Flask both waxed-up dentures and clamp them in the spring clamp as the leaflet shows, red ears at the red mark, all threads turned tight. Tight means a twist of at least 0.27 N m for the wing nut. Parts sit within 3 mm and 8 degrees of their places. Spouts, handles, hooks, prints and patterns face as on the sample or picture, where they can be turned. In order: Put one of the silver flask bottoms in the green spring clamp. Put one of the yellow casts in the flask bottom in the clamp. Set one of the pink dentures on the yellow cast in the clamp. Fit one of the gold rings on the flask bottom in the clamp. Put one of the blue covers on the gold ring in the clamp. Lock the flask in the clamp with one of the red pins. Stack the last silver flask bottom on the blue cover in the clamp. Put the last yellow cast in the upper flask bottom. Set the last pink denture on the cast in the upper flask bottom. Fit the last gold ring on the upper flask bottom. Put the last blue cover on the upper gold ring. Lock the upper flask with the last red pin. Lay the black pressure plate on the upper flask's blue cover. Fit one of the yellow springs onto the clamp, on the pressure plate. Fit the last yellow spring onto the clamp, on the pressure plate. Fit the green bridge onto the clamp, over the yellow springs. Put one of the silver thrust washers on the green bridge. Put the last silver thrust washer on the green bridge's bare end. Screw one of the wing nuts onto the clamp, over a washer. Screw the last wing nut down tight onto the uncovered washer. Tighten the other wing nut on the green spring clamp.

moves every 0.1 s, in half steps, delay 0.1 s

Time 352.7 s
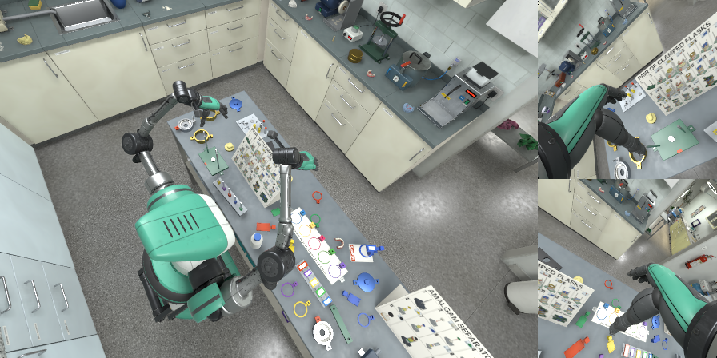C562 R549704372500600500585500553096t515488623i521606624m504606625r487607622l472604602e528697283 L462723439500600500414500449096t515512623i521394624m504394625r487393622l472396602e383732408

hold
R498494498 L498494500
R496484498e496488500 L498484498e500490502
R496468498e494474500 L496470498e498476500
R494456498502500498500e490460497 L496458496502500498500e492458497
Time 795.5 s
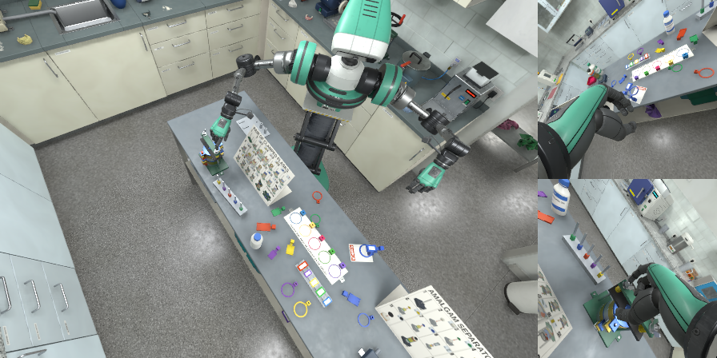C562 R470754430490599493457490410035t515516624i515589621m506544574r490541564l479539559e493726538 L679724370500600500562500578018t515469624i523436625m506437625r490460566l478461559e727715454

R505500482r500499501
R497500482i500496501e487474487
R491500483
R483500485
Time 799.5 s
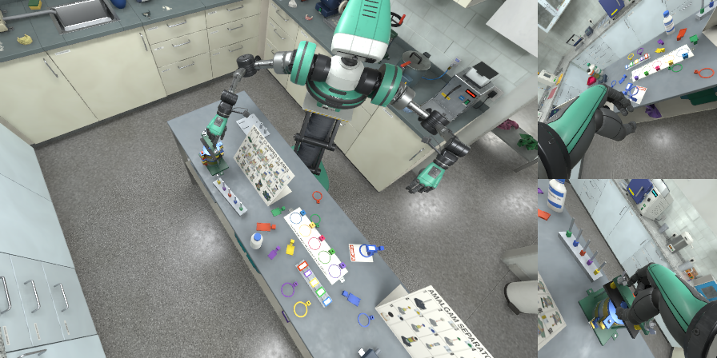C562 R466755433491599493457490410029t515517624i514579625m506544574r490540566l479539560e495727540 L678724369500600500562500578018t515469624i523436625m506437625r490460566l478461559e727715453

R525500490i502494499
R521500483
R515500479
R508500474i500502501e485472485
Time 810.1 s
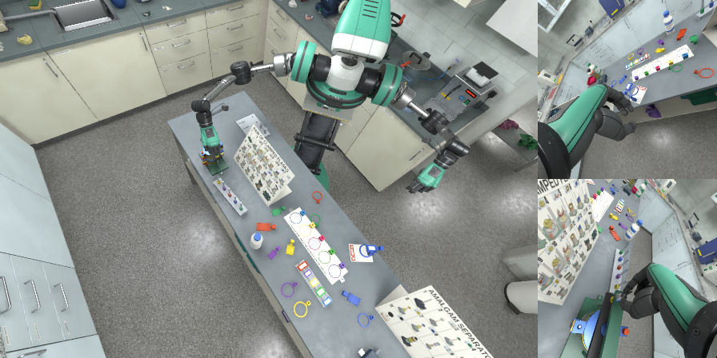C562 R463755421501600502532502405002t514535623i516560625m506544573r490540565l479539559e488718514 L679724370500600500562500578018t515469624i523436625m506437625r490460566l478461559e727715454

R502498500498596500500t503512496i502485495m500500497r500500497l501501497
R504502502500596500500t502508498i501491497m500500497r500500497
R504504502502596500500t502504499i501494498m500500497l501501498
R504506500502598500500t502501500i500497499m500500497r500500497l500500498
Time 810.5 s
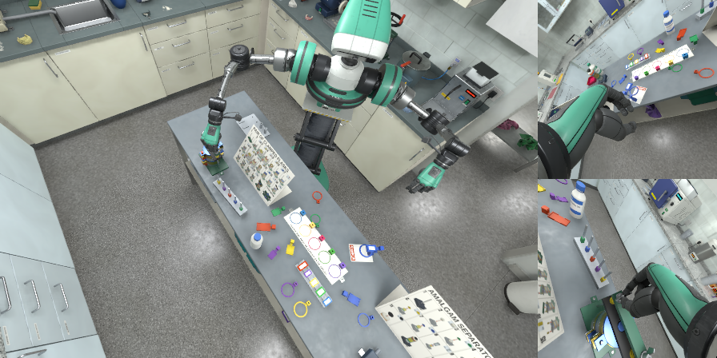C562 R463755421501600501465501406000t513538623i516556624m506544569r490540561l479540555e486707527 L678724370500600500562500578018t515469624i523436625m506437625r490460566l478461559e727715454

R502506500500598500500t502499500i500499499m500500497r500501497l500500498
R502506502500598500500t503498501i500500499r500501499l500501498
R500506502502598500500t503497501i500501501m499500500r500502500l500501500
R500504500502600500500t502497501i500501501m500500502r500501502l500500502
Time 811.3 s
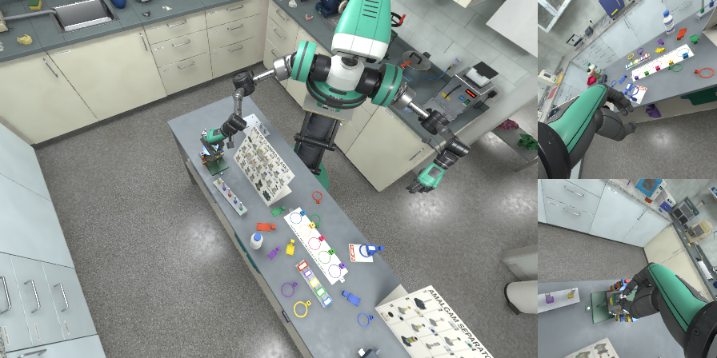C562 R463754421501600500401501513000t513535623i516556624m506544568r490542560l478540555e493727501 L679724369500600500562500578018t515469624i523436625m506437625r490460566l478461559e727715454

R504506500502548500500t502498501i500503501m500500502r500499502l501499501e498468462
R504506500502548498500m500500502l501499502e484430469
R502508504502550498500t502499500m500500502e482414471
R500510506502552498500i499501500r499500501e490418469
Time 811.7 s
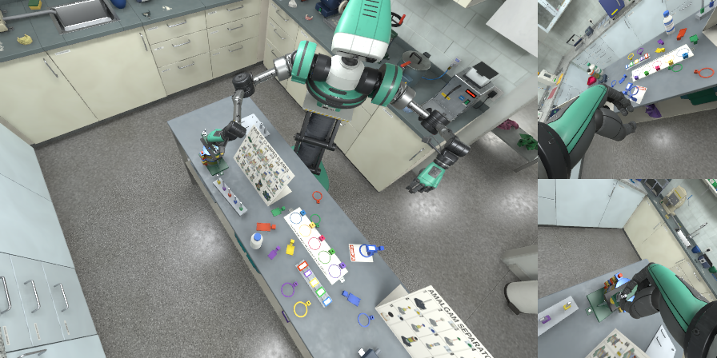C562 R464754421501600500409500542002t514533624i517558625m507544570r491541562l479539556e492720495 L679724370500600500562500578018t515469624i523436625m506437625r490460566l478461559e727715454

R500510504502556498500m500500502l500500501e500426462
R502510504502568498500t500502499i499500500r500500501e513430449
R502510504502576498500t501507498i500497499m500500499r500500499l500500499e524438439
R500506502502558498500t502512497i501491498m500500497r500501498l500501498e523460455
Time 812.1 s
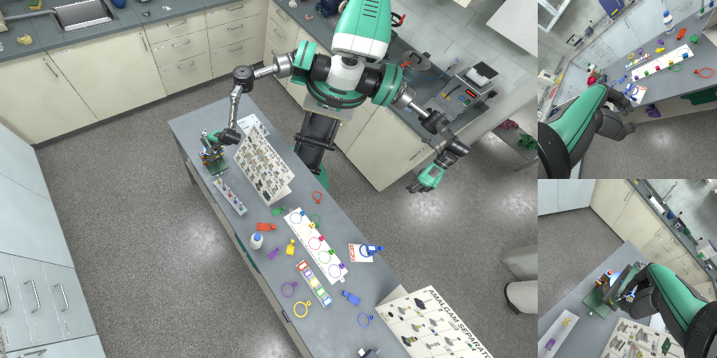C562 R463754421500600501440500580000t514535623i517555623m507544571r490541563l479539557e493701484 L679724370500600500562500578018t515469624i523436625m506437625r490460566l478461559e727715454

Rt502516495i502487496r500500497
R502506500500506500500t503514495m500500497r500500497l501501498
Rt502511497i501491497m500500497r500501497l501501498
Rt502507498i501495498m500500497r500501497l500501498
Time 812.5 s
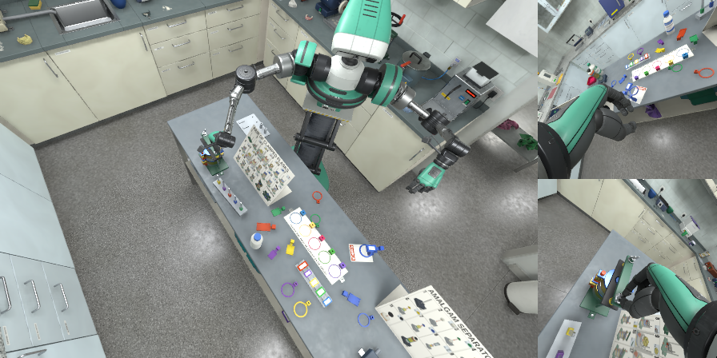C562 R463754421500600500450500587000t514536623i517554624m507544567r490541559l479541554e494699481 L678724370500600500562500578018t515469624i523436625m506437625r490460566l478461559e727715454

R500500500500500500500t502504499i500498499m500500497l500500498
Rr500501498l500500498
Rt502505499i500497499m500501498
hold
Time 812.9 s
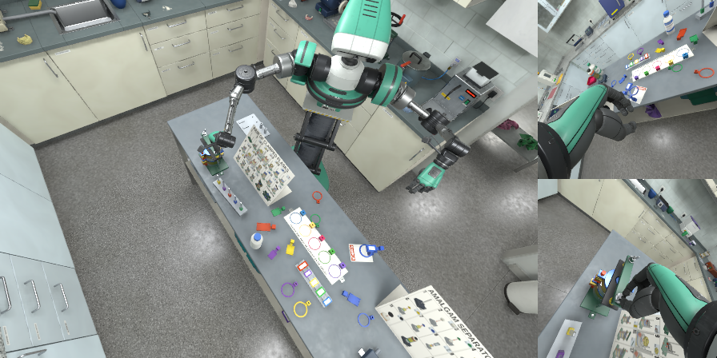C562 R463754421500600501450500586000t514536623i516554624m507544564r490542557l478541552e494699481 L679724369500600500562500578018t515469624i523436625m506437625r490460566l478461559e727715454

hold
R500500500
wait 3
R500504500500492498500t501503499i500498499
R502506500500484498500t500501500i500499500
R502506502500480500500t500499500i500501500
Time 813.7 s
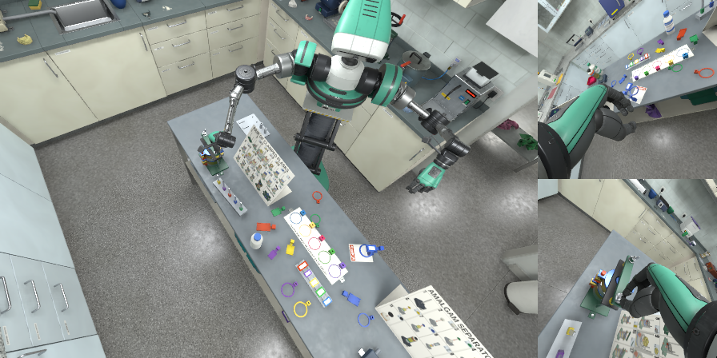C562 R463754421501600500447500585000t514536623i516555624m507545563r490543557l478541552e494699482 L679724370500600500562500578018t515469624i523436625m506437625r490460566l478461559e727715454

R502504500500482500500t500498500i500502500
R500492500502486500500t500498500i500503500
R500476500502484500500t499497500i499504501
R502472500500468500500t500496500i499504500m500500501
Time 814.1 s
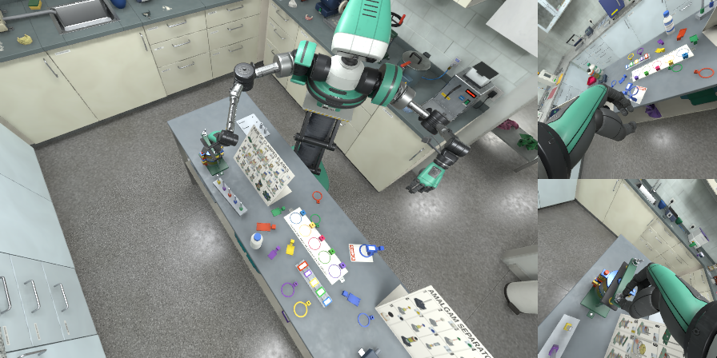C562 R463753421500600501437499578002t514534624i517557624m507545563r490543557l478541552e492698485 L678724370500600500562500578018t515469624i523436625m506437625r490460566l478461559e727715454

R502478500498448500500t500498500i499503501m500501503r500498504l500499504
R500486502498428500500t501499501i499503501m500499507r500499504l500499503
R500492502500412500500i500503501m500499504r500499503
R500494502500402500500t501499500m500497505r500498503l501498503e476492589
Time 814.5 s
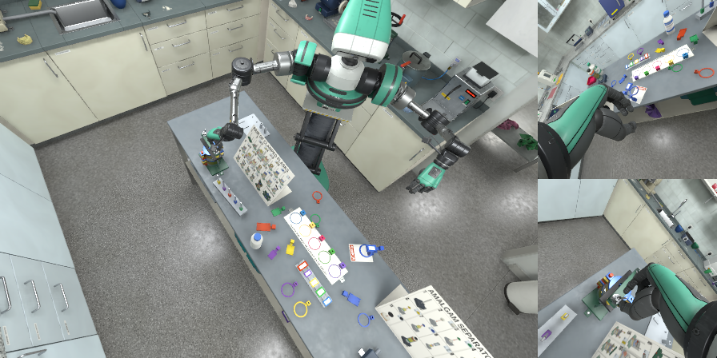C562 R463749421500600501415500553006t514531624i516561625m507545567r490541560l478540554e489697493 L679724369500600500562500578018t515469624i523436625m506437625r490460566l478461559e727715454

R500496502498398500500i500501500m499499504r500498504l501498503
R502496502498396500500l501499503
R502498502498396500500m500500502r500500502
R502496500498396500500m500501502r500500502l500500501
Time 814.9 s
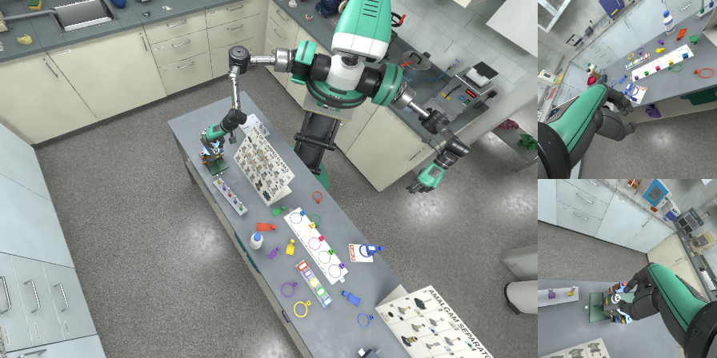C562 R463748421500600501401500484007t515531624i516563625m506543572r490539564l479538557e485696511 L678724370500600500562500578018t515469624i523436625m506437625r490460566l478461559e727715454

R500498500498398500500r500501501l500500501
R498496500496400500500r500501501
R498498500496400498500l500501501
R498496500498402498500
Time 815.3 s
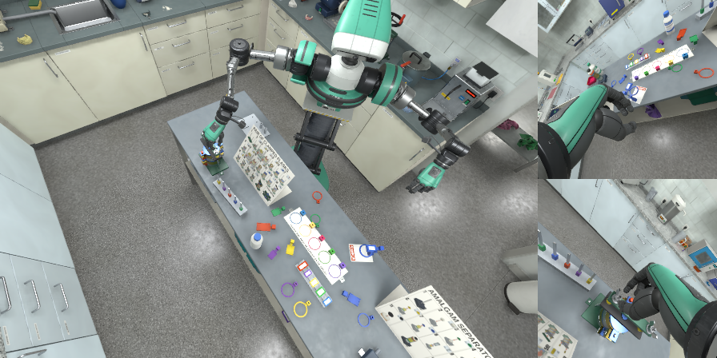C562 R464748421500600501437500422008t515530624i516563625m506544574r490540565l479538559e485698526 L679724370500600500562500578018t515469624i523436625m506437625r490460566l478461559e727715454

R496496498498406500500
R496496498498406500500
R498496498498404498500
R500498498500402500500
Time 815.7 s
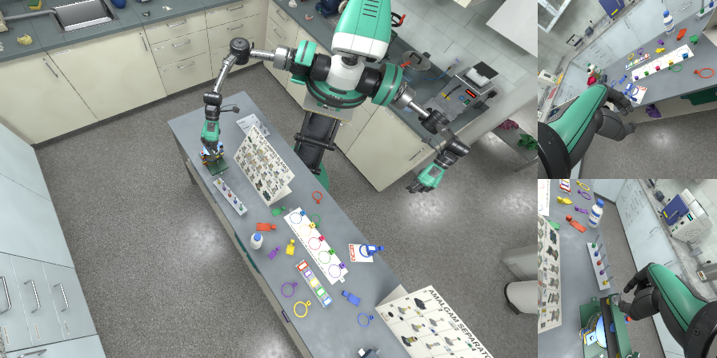C562 R464747421500600500510500400008t515530624i516563625m506544574r490540566l479539559e485698523 L678724370500600500562500578018t515469624i523436625m506437625r490460566l478461559e727715454

R500498498500404500500e499494422
R500498498498414500500
R500496498498424500500
R502502500500438500500
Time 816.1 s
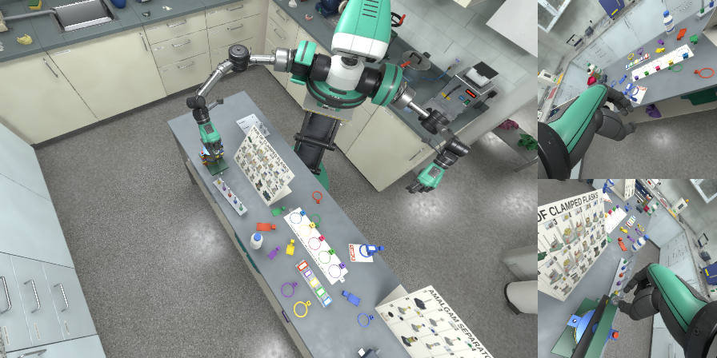C562 R464747421501600500562500422008t515530624i516563625m506544574r490540566l479539559e485697511 L678724370500600500562500578018t515469624i523436625m506437625r490460566l478461559e727715454

R502502500500450500500
R500504502502466502500
R500506500502478502500
R500506500
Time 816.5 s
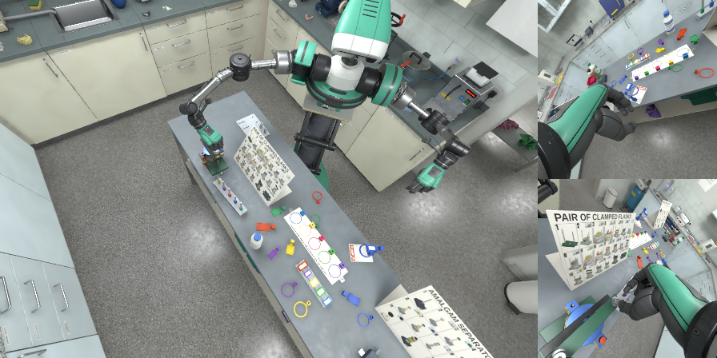C562 R464748421501600500586499450008t515530624i516563625m506544574r490540566l479539559e487698498 L678724369500600500562500578018t515469624i523436625m506437625r490460566l478461559e727715454

R500502500500496500500
hold
hold
R500500500
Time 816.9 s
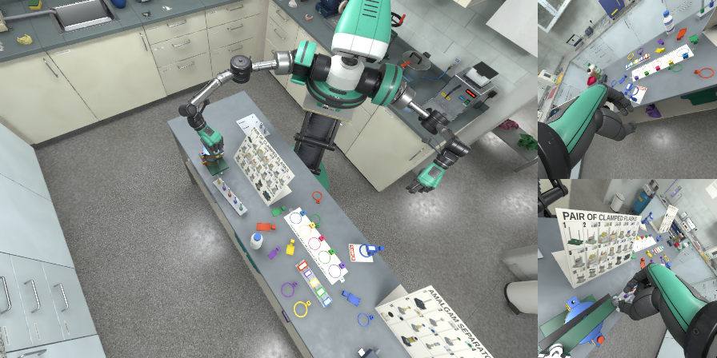C562 R464748421501600501589500454008t515530624i516563625m506544574r490540566l479539559e488698496 L678724370500600500562500578018t515469624i523436625m506437625r490460566l478461559e727715454

R500504500
R498508502500504500500
R498510502
R498512502500504500500
R500512500
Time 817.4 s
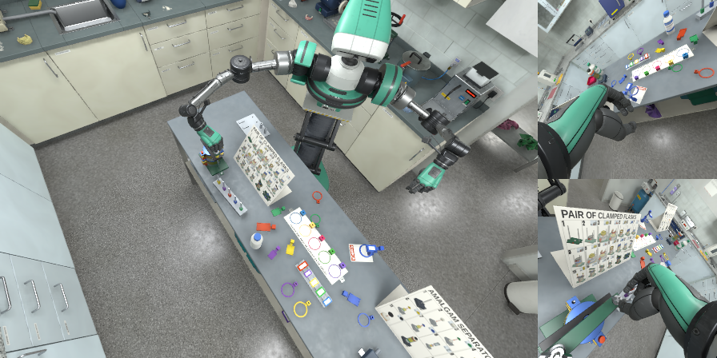C562 R464750421501600501588500453008t515530624i516563625m506544574r490540566l479539559e488699496 L678724369500600500562500578018t515469624i523436625m506437625r490460566l478461559e727715454

R500510500500502500500
R500510500500502500500
R500512502
R500512502500504500500
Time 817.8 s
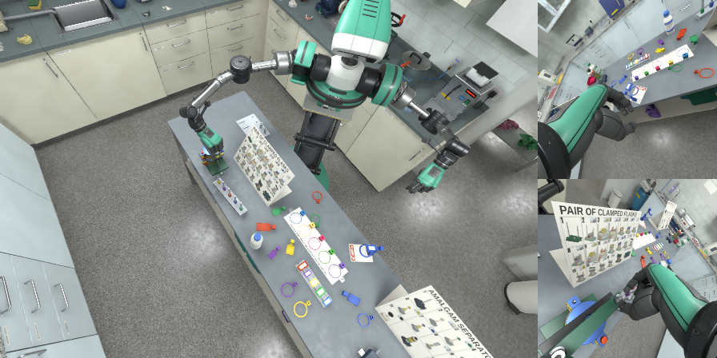C562 R464752421501600501587500451008t515530624i516563625m506544574r490540566l479539559e488699497 L678724370500600500562500578018t515469624i523436625m506437625r490460566l478461559e727715454

R500512500
R500508500500504500500
R500504500
hold
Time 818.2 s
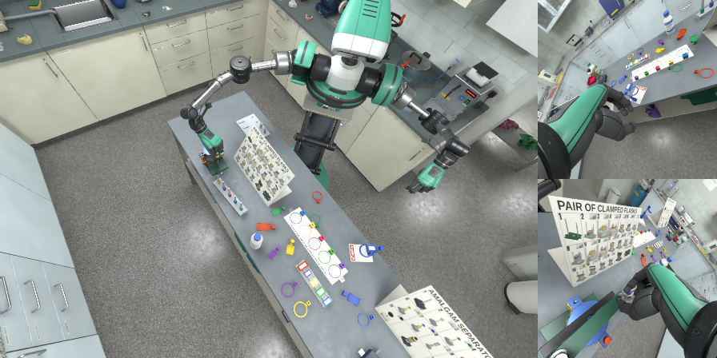C562 R464755421501600501586500449008t515530624i516563625m506544574r490540566l479539559e487700498 L678724370500600500562500578018t515469624i523436625m506437625r490460566l478461559e727715454

hold
R500500500500542500500t500501500i500499500e487490553
R500500500500582500500t500503499i500497499
R500498504500604500500t501514496i502486495m500500498r500500498l500500498
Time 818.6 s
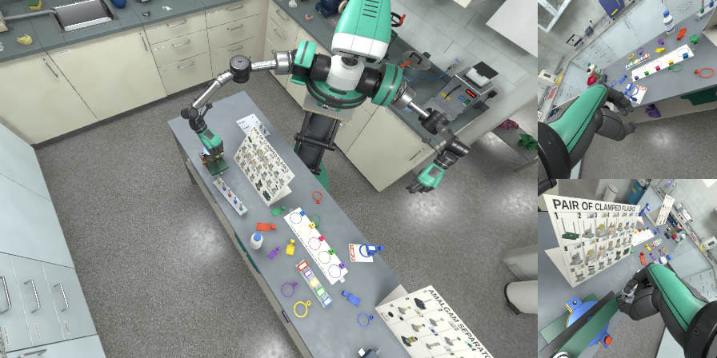C562 R463755421500600501575501434007t515531624i516562625m506544574r490540566l479539559e485699507 L678724369500600500562500578018t515469624i523436625m506437625r490460566l478461559e727715454

R502496504500604500500t500501500i499500500m500499500r499500500l501500500
R502498502498600500500t502510497i502488496m500500499r500500499l500500499
R502500500498596500500t503512496i502488496m500500497r500501498l500500498
R502500500500592500500t504509498i502490497m500500497r500500497
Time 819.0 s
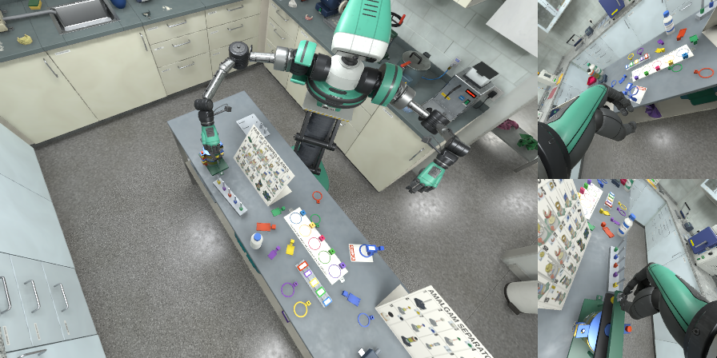C562 R464755421500600502522501402001t513535623i516560624m506543574r490540565l479539559e485698522 L679724370500600500562500578018t515469624i523436625m506437625r490460566l478461559e727715454

R502502502500588500500t502507498m500500497r500500497l500500498
R502502502500590500500t502509497i501491497m500500497r500501498l500501498
R502502502502594500500t502510497i501489497r500501498
R502504502502600500500t503511497i502487496m500500497r500501498l501501498
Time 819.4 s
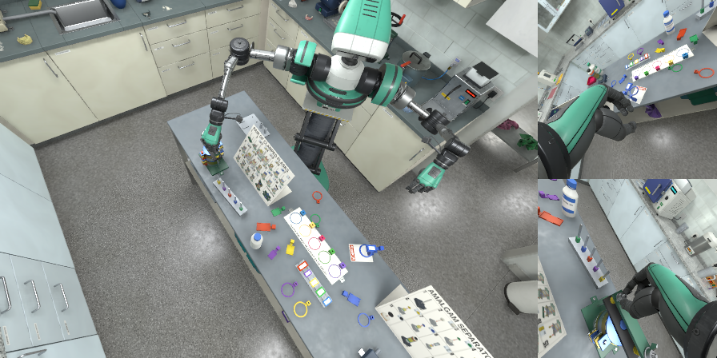C562 R464754421501600500451501413000t513538622i516557624m506544569r490541561l478540555e485698526 L678724370500600500562500578018t515469624i523436625m506437625r490460566l478461559e727715454

R502504502502604500500t503510497i502487495m500500497r500501498
R502504502502606500500t503511497i502486495m500500497r500501497l500501498e497494428
R500506502504606500500t503505499i501490497m500500497l500501498
R500504504504606500500t504502500i501494498r499501497
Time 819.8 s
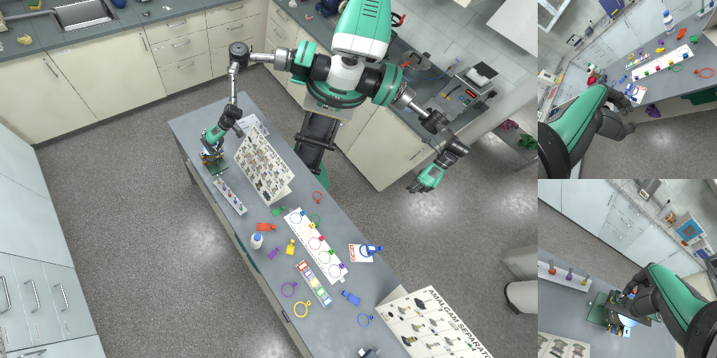C562 R464754421501600500409501458000t513540622i516557624m506544566r490542559l479541554e485698518 L678724369500600500562500578018t515469624i523436625m506437625r490460566l478461559e727715454

R500506504504606500500t504500500i500497499m500501498l500500498e512496401
R502506504504608500500t504499501i500499500m500501500r499500500l500499500
R502504504504608500500t503498500i499501500m500500502r500499502l500499501
R502504502502606498500t502499500i499503501m500499503r500499503l501499502
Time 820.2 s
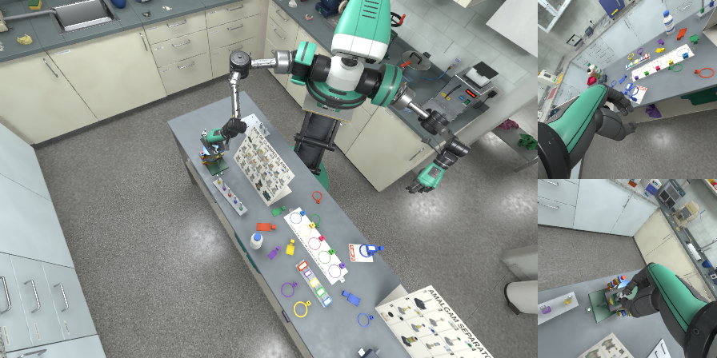C562 R463754421500600500408500540000t514538623i517556624m506545564r489542557l478541552e488698494 L679724370500600500562500578018t515469624i523436625m506437625r490460566l478461559e727716453

R500504502502606500500t501498500m500499504r500499503l501499503
R502504504502594500500m500500504r500499503l501499503e539498422
R502504502502558500500t501499501r500499503
Rt501499501m500500503l500500502
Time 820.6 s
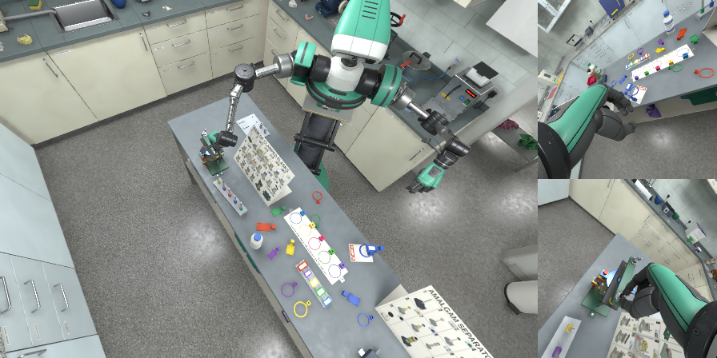C562 R463754421500600500449500586000t514535623i517555624m507544568r490541560l479540555e494699482 L678724370500600500562500578018t515469624i523436625m506437625r490460566l478461559e727715453

Rr500500502
Rm500500502l500500502
R500500500500500500500r500500502
hold
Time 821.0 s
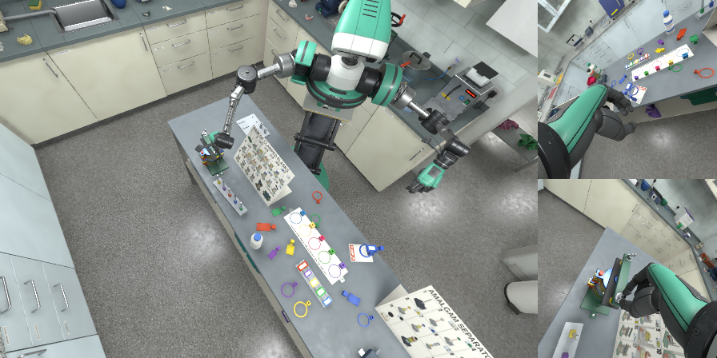C562 R463754421500600500457500590001t514534624i516556624m507544571r490541564l478539558e495698479 L678724370500600500562500578018t515469624i523436625m506437625r490460566l478461559e727715454

Rm500500501
hold
R500500500
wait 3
R502502502500492498500
R502504504500484498500i500501500
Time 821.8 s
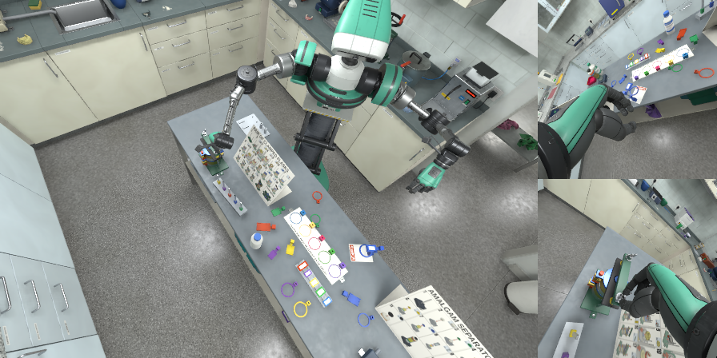C562 R463754421500600500457500590001t514534624i516557625m507544572r490541564l478539558e495698480 L679724370500600500562500578018t515469624i523436625m506437625r490460566l478461559e727715454

R502504504502480500500t500499500
R502500502502480500500
R502486500500484500500t499498500i499503501
R502472502500486500500t499497500i499504501
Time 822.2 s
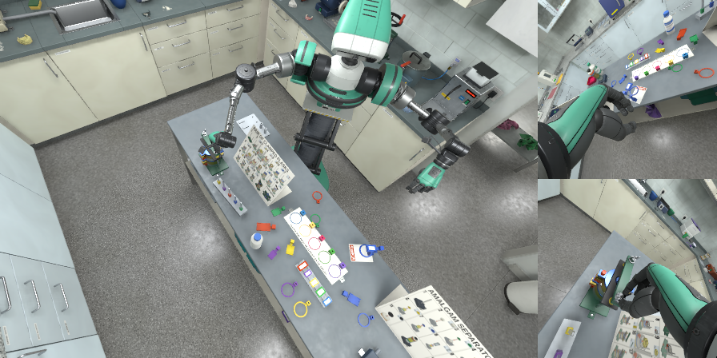C562 R463754421500600501447499585001t515533624i517556624m507544572r490541564l478539558e494697482 L678724370500600500562500578018t515469624i523436625m506437625r490460566l478461559e727715454

R500470502500470500500t499496500i499505500
R500478500500448500500t501499500i500503500
R500488500498426500500t501500500i500502500m500500501r500500501l500500501
R500492500498412500500i500502501e471488576
